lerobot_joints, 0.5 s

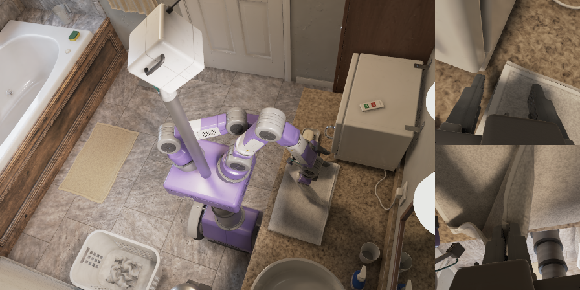R joints 83 1 -4 135 12 34 -5, 75 -439 1022, 13 17 -98, -99 6 -12, 8. L joints -66 93 3 58 -2 4 -13, 252 -511 930, 13 -69 -71, -98 -19 0, 55. Torso joints 330. Camera -624 -575 2567, 42 32 -85, 34 -92 -18
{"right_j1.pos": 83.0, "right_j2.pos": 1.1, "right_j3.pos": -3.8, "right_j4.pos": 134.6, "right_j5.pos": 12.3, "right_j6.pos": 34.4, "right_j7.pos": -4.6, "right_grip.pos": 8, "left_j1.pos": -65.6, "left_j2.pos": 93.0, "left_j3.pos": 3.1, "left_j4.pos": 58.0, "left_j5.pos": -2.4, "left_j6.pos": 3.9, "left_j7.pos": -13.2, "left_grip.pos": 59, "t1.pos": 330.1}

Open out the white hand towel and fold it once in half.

{"right_j1.pos": 82.9, "right_j2.pos": 1.1, "right_j3.pos": -3.8, "right_j4.pos": 134.6, "right_j5.pos": 12.3, "right_j6.pos": 34.4, "right_j7.pos": -4.6, "right_grip.pos": 6, "left_j1.pos": -69.1, "left_j2.pos": 94.0, "left_j3.pos": -0.2, "left_j4.pos": 57.4, "left_j5.pos": -1.2, "left_j6.pos": 2.8, "left_j7.pos": -11.4, "left_grip.pos": 59, "t1.pos": 330.1}
